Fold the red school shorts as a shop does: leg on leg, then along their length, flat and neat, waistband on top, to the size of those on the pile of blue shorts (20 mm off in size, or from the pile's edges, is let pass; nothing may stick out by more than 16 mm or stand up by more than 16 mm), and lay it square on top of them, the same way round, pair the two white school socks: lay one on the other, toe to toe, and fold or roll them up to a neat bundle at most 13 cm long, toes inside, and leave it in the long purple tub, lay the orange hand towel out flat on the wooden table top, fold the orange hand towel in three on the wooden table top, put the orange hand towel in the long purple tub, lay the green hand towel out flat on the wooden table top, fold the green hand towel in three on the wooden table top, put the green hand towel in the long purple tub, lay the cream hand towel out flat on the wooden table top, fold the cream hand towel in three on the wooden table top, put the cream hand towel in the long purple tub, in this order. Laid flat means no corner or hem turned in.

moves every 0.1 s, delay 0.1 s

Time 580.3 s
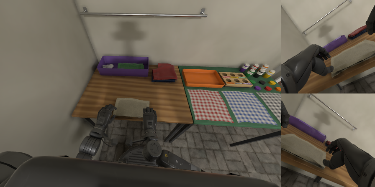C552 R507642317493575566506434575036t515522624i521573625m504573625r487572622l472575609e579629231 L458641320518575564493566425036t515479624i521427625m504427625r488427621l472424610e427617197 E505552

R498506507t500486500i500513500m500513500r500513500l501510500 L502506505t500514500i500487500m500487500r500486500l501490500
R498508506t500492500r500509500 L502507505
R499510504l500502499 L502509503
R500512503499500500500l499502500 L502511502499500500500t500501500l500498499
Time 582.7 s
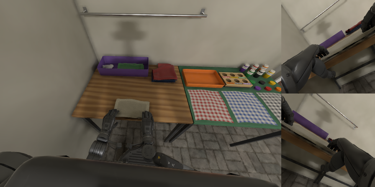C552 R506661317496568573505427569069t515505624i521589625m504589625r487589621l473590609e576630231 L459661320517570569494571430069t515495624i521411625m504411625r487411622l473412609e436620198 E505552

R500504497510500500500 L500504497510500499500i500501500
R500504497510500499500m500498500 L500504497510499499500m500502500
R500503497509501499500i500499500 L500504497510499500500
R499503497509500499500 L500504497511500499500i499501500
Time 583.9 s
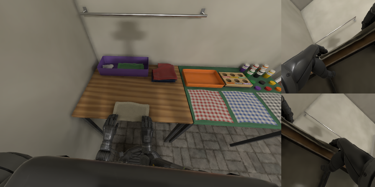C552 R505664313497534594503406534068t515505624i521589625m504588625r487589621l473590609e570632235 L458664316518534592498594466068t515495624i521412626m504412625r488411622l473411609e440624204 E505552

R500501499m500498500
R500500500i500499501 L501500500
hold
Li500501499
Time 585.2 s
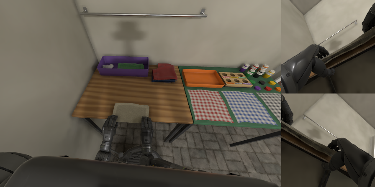C552 R505661312498531595502405531052t515514624i521581625m504580626r487580622l473584611e570632235 L458661315519530594497595470050t515486624i521421625m504421626r488421622l473416611e434624205 E505552

R500496500t500504500i500495500m500494500r500494500 L501496500t500496500i500505500m500506500r500505500e493499500
R501496500t500504500i500495500m500495500r500494500 L500497500t500496500i500505500m500506500r500505500e493499500
R501497500t500504500i500495500m500495500r500494500 L500496500501500500500t500496500i500505500m500506499r500505500e493499501
R501497500501500500500t500504500i500495500m500494500r500494500 L500496500t500496500i500505500m499506499r500505500e493499501
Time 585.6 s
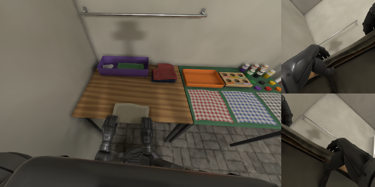C552 R505660312498530595502405530039t515519624i521574625m504572625r487573622l472590609e570632235 L458660315519530594497595470037t515481624i521428625m505428626r488427622l472410609e431623205 E505552

R500497500t500504500i500495500m500495500r500494499 L500496500t500496500i500505500m499506500r500505500e493499501
R500496501t500504500i500495500m500495500r500494499 L500497500t499496500i500505500m500505500r500505500e493499500
R500496501t500504500i500495500m500494500r500494500 L501497500t499496500i500505500m500505500r500505500e493499500
R501497500t500504500i500495500m500494500r500495500 L500497500501500500500t500496500i500505500m500506500r500505500e493499501
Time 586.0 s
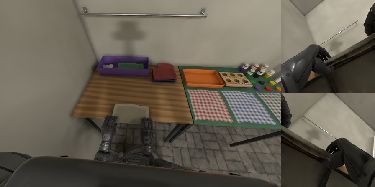C552 R505658312498529596502404529029t515523624i521568625m504567626r487566621l472590609e571632234 L458658314519529594497596471027t515476624i521434626m504434626r488434622l472410609e428622205 E505552

R501497500501500500500t500504500i500495500m500494500r500495500 L500496500t500496500i500506500m500506500r500505500e493498501
R501497500t500504500i500495500m500494499r500494500 L501496500t500496500i500506500m500506500r500505500e493498501
R500496500t500504500i500495500m500494499r500495500 L501496500t500496500i500506500m500507499r500505500e493498500
R500496500t500504500i500495500m500494500r500495500 L500497500t500496500i500506500m500507499r500505500e494499500
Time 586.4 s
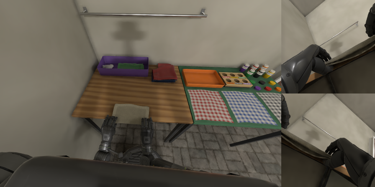C552 R505657312498528596502404528019t515527625i521562625m504561626r487560622l472590609e571631234 L458657314519528594497596472017t515472625i521440626m504440626r488439622l472410609e426622206 E505552

R500497500t500504500i500495500m500495500r500494500 L500497500t500496500i500506500m500507499r500505500e496499500
R501497500501501500500t500504500i500494500m500494500r500494500 L500497500t500495500i500507500m500506500r500506500
Rt499505500i500494500m500493499r500494500 L500498501501500500500t500495500i500508499m500506500r500506500
Rt499505500i500494500m500493499r500494499 L500499501t500494500i500508498m500507499r500506500
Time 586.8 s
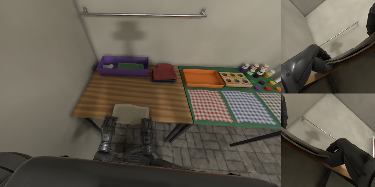C552 R505656311498527596502404527009t516532625i521556626m504554626r487553622l472590609e571631234 L458656314519528594497596472008t515469625i522446627m503446627r488446622l472410609e424622206 E505552

Rt500506500i500493499m500493499r500495499 Lt500494498i499506498m501504498r500506499
Rt500504499i500493498m500495498 Lt502479493i498512495m501508496
Rt501520494i499488496m501492496 Lt504466486i497519492m502512494l500501500
Rt503533486i498482492m501488494l501499500 Lt505460482i497522490m501514493r500502500
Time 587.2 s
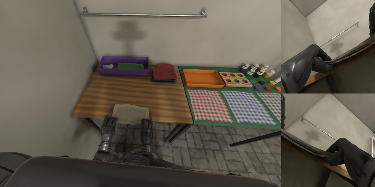C552 R505656311498527596502404527006t515531626i522553626m503552627r487549622l472590609e571631234 L458656314519527595497596473006t515470625i521450626m504448627r488451622l472410609e424622206 E505552

Rt504540481i497478490m502486493 Ll500501500
Rl501499500 Ll500502501
Rm504488493l500498501
hold
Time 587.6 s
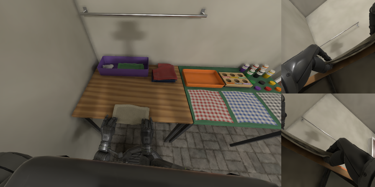C552 R505656311498527596502404527003t515533625i521552626m501550627r487548622l473589609e571631234 L458656314519527595498596473003t516468625i522450626m509449627r487453622l472412610e424622206 E505552

R501500501t505539481m504487493 L501499501499500500500l501499500
R501495502498500501500i497478489l501500500 L501494502498500500500
R501489503497500501500l501501500 L501489503497500500500
R501484504496500501500 L501484504497500500500
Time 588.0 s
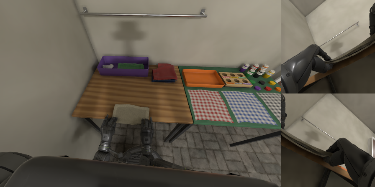C552 R505654312498528596503404528002t515534625i522552626m501550627r487548622l472588610e573631234 L458654314519529594498596471003t516468625i522450626m509449627r487453622l472412610e424621204 E505552

R501481505496500500500 L501481504496500500500
R501479505495499500500e512498500 L501478505495500501500
R501477506495499500500 L500476507495500501500
R501475509494500501500 L501475509494500501500
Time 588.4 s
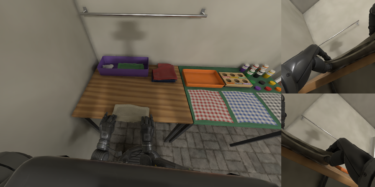C552 R505647313498535594503406535002t515534625i522552626m501550627r487547621l472588610e577630233 L458647316518535592497594465003t516468625i522450626m509449627r488453622l473412610e423618200 E505552

R501474511494501501500 L501474510494500500500
R501472512493500501500 L501472511493500500500
R501471513492500501500 L500471513492500501500
R501470515491500501500 L500470516491500501500
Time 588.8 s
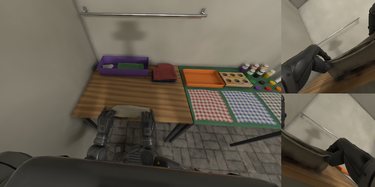C552 R505636317497544590504410544002t515534625i522552626m501550627r487547621l472588610e579630233 L459636320518544588497590456003t516468625i522450626m509449627r488453622l473412610e425617197 E505552

R500471516491500501500 L500471517491500501500
R500471518492500501500 L500471518492500501500
R500471519493500501500e492501513 L499471518493500501500
R499472519494500500500e492501517 L499473519494500500500
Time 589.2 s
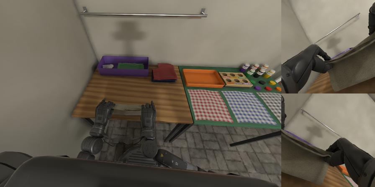C552 R505625324497554584505416554002t515534625i522551626m501550627r487547621l472588610e576630236 L458625326518554582495584446003t516468625i522450625m509449627r488453622l473412610e433620200 E505552

R499473519495500500500 L499473519495500500500t504461481
R498475518496500500500 L498475519496500501500
R498475519497500501500 L497475519497500501500
R497476519497500501500 L497476519497500500500
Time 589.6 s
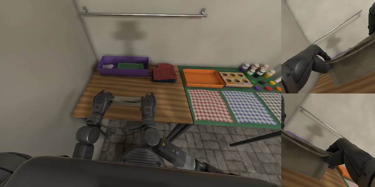C553 R504614331497560580505420560002t515534625i522551626m501550627r487547621l472588610e570631243 L457614334517560578495580440003t516468625i522450625m509449627r488453622l473412610e441626209 E505552

R496478518497500500500 L496478518497500500500e500511532
R496480517 L496480517497500500500e490509531
R496482517498500500500 L496482517e485507530
R497484516 L496484516e484505528
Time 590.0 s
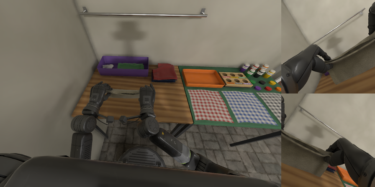C553 R503606338497563578505422563002t515534625i522551626m501550626r487547621l472588610e565630251 L456606340518563576495577437003t516468625i522450625m509449627r488453622l473412610e439630222 E505552

R497486514 L497485514499500501500e482503526
R498488512 L497487512e484502523
R498490511 L498489510e487501518
R499494506 L499494507e493500510
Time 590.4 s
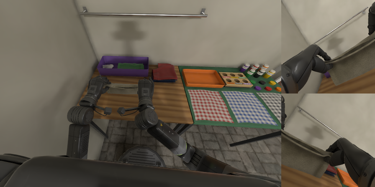C553 R501601342496563577505423564002t515534625i522551626m501550626r487547621l472588610e562629256 L454601345517564575494577436003t516468625i522450625m509449627r488453622l473412610e434631230 E505552

R500497502 Le497500503
hold
hold
hold
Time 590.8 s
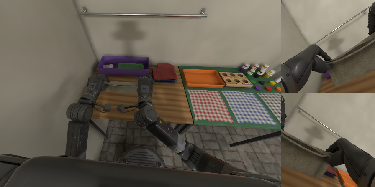C553 R501599344496563577505423563002t515534625i522551626m501550626r487547621l472588610e561628257 L454599347517564575494577436003t516468625i522450625m509449627r488453622l473412610e432631233 E505552

hold
R501500501499500500500
R502500501
hold
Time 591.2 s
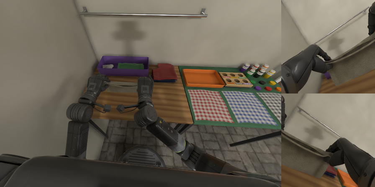C553 R501599344496564577505423564002t515534625i522551626m501550626r487547621l472588610e561628258 L454599347517564575494577436003t516468625i522450625m509449627r488453622l473412610e432631233 E505552

hold
hold
B503501500
B513502500
B527505500
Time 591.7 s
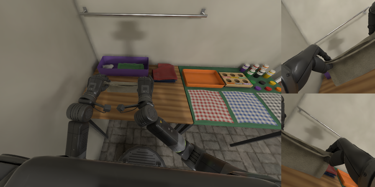C552 R501599345496564577505423564002t515534625i522551626m501550626r487547621l472588610e561628259 L454599347517563575494577437003t516468625i522450625m509449627r488453622l473412610e432631234 E505552

B540507500
B551509500
B558510500
B562511500
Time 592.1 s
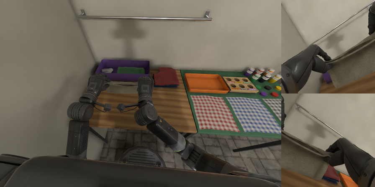C552 R501599345496564577505423564002t515534625i522551626m501550626r487547621l472588610e561628256 L454599348517564575494577436003t516468625i522450625m509449627r488453622l473412610e432631231 E505552

B561511500
B557510500
B550509500
B539507500
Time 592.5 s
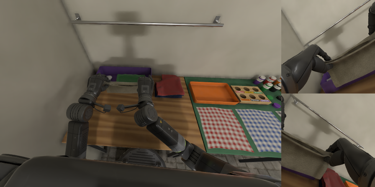C553 R501599344496564577505424564002t515534625i522551626m501550626r487547621l472588610e561628254 L454599346517564575494577436003t516468625i522450625m509449627r488453622l473412610e432631229 E505552

B526505499
B512502499
hold
hold
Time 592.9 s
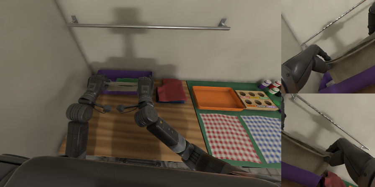C553 R501599343496564577505423564002t515534625i522551626m501550626r487547621l472588610e561628256 L454599346517564575494577436003t516468625i522450625m509449627r488453622l473412610e432631231 E505552

hold
hold
hold
hold
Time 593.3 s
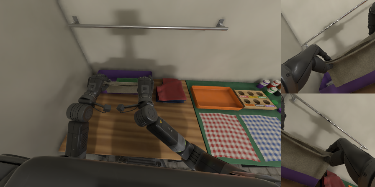C553 R501599344496564577505423564002t515534625i522551626m501550626r487547621l472588610e561628258 L454599347517564575494577436003t516468625i522450625m509449627r488453622l473412610e432631233 E505552

hold
hold
hold
hold
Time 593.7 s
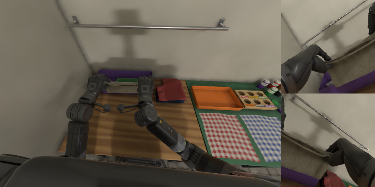C553 R501599344496564577505423564002t515534625i522551626m501550626r487547621l472588610e561628258 L454599347517564575494577436003t516468625i522450625m509449627r488453622l473412610e432631233 E505552

hold
hold
hold
hold
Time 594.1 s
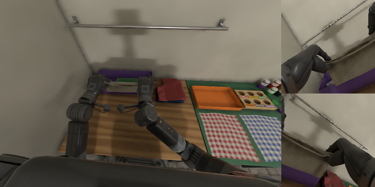C553 R501599344496564577505423564002t515534625i522551626m501550626r487547621l472588610e561628258 L454599347517564575494577436003t516468625i522450625m509449627r488453622l473412610e432631233 E505552

hold
R501500505 L501499505
R501500509500499500500 L501499509500499500500e495500509
R500499513 L500500512e493500512
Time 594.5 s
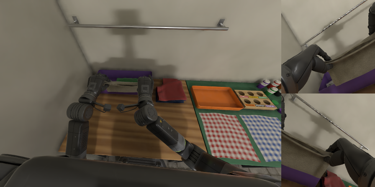C553 R501599346496564577505423564002t515534625i522551626m501550626r487547621l472588610e561628259 L454599349517564575495577436003t516468625i522450625m509449627r488453622l473412610e431631235 E505552

R500500514 L500500514500499500500e493499513
R500499515500499500500 L500499515500499500500e492499515
R501499516500498500500 L500499516e490498517
R501499517 L500500517500499500500e494499518
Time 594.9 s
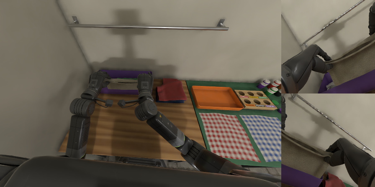C553 R501599351495564577504423564002t515534625i522551626m501550626r487547621l472588610e561627261 L454599353516564575495577436003t516468625i522450625m509449627r488453622l473412610e429631239 E505552

R501500519500499501500 L501499519e500499518
R501500520 L501499520500499500500e503499519
R503500521 L502499521e504499520
R503500522 L503500522e504499520
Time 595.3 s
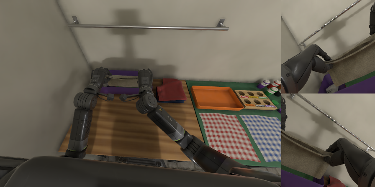C553 R501600360494564577504423564002t515534625i522551626m501550626r487547621l472588610e561624267 L454599362515564576496577436003t516468625i522450625m509449627r488453622l473412610e428631248 E505552

R503499523 L503500523e504498521
R503500523 L503501523e504497521
R504502524 L503502524e504497521
R504502524 L504502524e502496521
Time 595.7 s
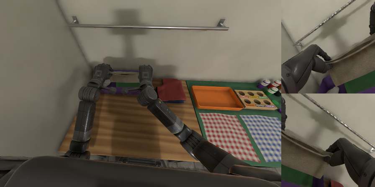C553 R502600370494564577504423564002t515534625i522551626m501550626r487547621l472588610e561621272 L455600372515564576496577436003t516468625i522450625m509449627r488453622l473412610e430630257 E505552

R504503524 L504502524e497494520
R504504523 L503503522e493493519
R503505522 L502505522e495494517
R503508520 L502508520e501496513
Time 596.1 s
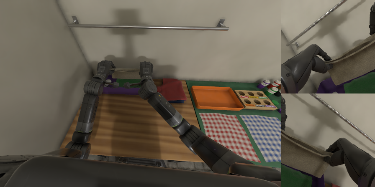C553 R503602379494564577504423564002t515534625i522551626m501550626r487547621l472588610e560618277 L456602382515564576496577436003t516468625i522450625m509449627r488453622l473412610e428627264 E505552

R503510518502499500500 L503510518502499500500e505498510
R503513517503500500500 L503513516503499500500e506499507
R503515516503500500500 L503515516503500500500e506500506
R502515515503500500500 L502515516
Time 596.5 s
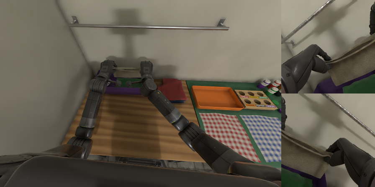C553 R503607386494562578504422562002t515534625i522551626m501550626r487547621l472588610e559617278 L457607389515562577497578438003t516468625i522450625m509449627r488453622l473412610e430627267 E505552

R503515514 L502515515502500500500
R503513514501500500500 L502513514
R503511514 L503510513
R502509513 L502508513
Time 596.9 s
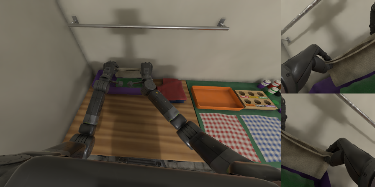C553 R504613393494560580503420560002t515534625i522551626m501550626r487547621l472588610e557616279 L457613396515560578497580440003t516468625i522450625m509449627r488453622l473412610e432626270 E505552

R502508512 L502509512
R502508511e499493508 L502507511
R502507510e501492509 L502506509
R502505508e502492509 L502505508
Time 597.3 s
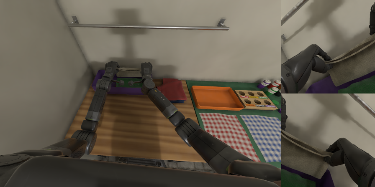C553 R505617399494560580503420560002t515534625i522551626m501550626r487547621l472588610e556613283 L458617401515560578497580440003t516468625i522450625m509449627r488453622l473412610e434624274 E505552

R502504506e502493508 L502504507
R502502504 L501502504
hold
hold
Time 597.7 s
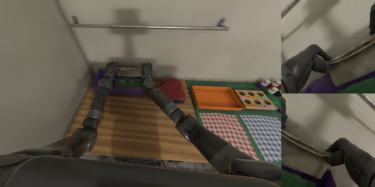C553 R505619401494560580503420560002t515534625i522551626m501550626r487547621l472588610e556612285 L458619403515560578497580440003t516468625i522450625m509449627r488453622l473412610e435624276 E505552

hold
hold
hold
R501497498 L501498498
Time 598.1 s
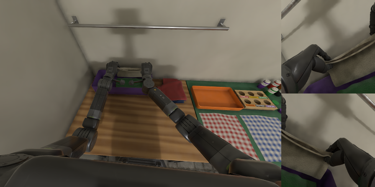C553 R505619401494560580503420560002t515534625i522551626m501550626r487547621l472588610e556612285 L458619403515560578497580440003t516468625i522450625m509449627r488453622l473412610e435624276 E505552

hold
hold
hold
hold
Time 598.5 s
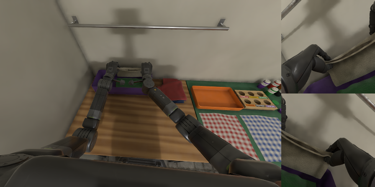C553 R505619401494560580503420560002t515534625i522551626m501550627r487547621l472588610e556612285 L458619403515560578497580439003t516468625i522450625m509449627r488453622l473412610e435624276 E505552

hold
R501501498498500500500 L500500498499500501500
R501503497496500500500 L500502497496500501500
R501504497495500500500 L500504496494500500500
R501505497494500501500 L501505497494500500500
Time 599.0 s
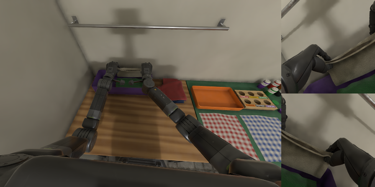C553 R505620400494563577503423563002t515534625i522551626m501550626r487547621l472588610e556612285 L458620403514563576496577437003t516468625i522450625m509449627r488453622l473412610e434624276 E505552

R501506496493500501500 L501506496493500501500
R501506496492500500500 L501507496492500501500
R500507495491500500500 L500507495491500500500
R500507495491500501500 L500507495491500500500
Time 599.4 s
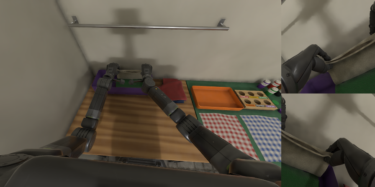C553 R505623399493571570504430571002t515534625i522551626m502550626r487547621l472588610e557611285 L458624401514571569496570429003t516468625i522451625m509449627r488453622l473412610e433623276 E505552

R500508494490500501500 L500507495490500501500
R500508494490500500500 L500508494490500501500
R500508493489500500500 L500509493489500501500
R500509493488500501500i497479490 L500509493489500501500
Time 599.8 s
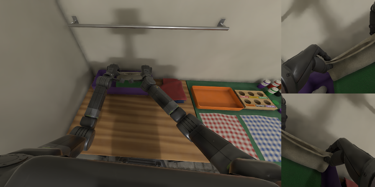C553 R505628396493580560504440580002t515534625i522551626m502550626r487547621l472588610e557610286 L458628399513580559496560420003t516468625i522451625m509450626r488453622l473412610e431622278 E505552

R500509493488500501500 L500508493488500501500
R500509493488500501500 L500508493488500501500
R500508493488500501500 L500508494488500501500
R500507494489500500500 L500508494488500500500
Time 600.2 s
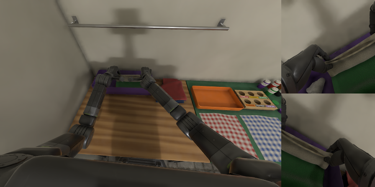C553 R504632393492589545505455589002t514534625i521551626m502549626r487547621l472587610e557609288 L457632396512589544495545411003t515468625i522451625m509450626r488453622l473412610e430621280 E505552

R500507494489499500500 L500507494489500500500
R501507494489500501500i498478490 L500506494489500501500
R501506494488500501500e500491508 L500507494489500501500
R500506494489500501500e502489510 L500506494489500501500
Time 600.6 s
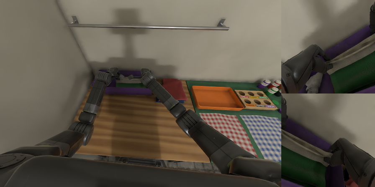C553 R504636390491595531505470595002t514533625i521550626m502549626r487547621l472587610e556606290 L457636393512595529495530405003t515468625i522451625m509450626r488453622l473412610e430619283 E505552

R500506494490500500500e503489510 L500506493490500501500
R501507494490500500500e501490508 L500506493490500501500
R501505494491500500500e499492506 L500505494491500500500
R500505493491500501500e497494505 L500504494492501500500
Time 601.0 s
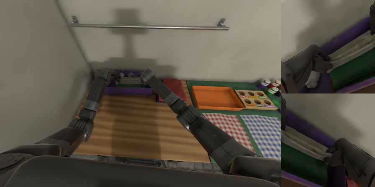C553 R504639388491598516505484599002t514533625i521550626m502549626r487547621l472587610e556602294 L457639390511598515495516401003t515468625i522451625m508450626r488453622l473412610e430617286 E505552

R500505493492500501500e498494505 L500505494492501501500
R500503494493500500500e500493505 L500503494493500501500
R500503495494500500500e501493505 L500503495494500500500
R501503495495500500500e501494505 L500503495495500500500
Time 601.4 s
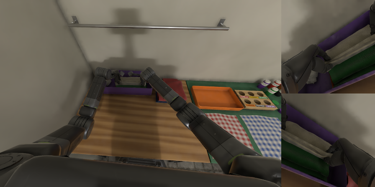C553 R503642385490599506505495600002t514533625i521550626m502549626r487547621l472587610e556600295 L457642388511599505495505400003t515469625i522451625m508450626r488453622l473412610e430615288 E505552

R501501497497500500500 L500501497497500501500
hold
hold
hold
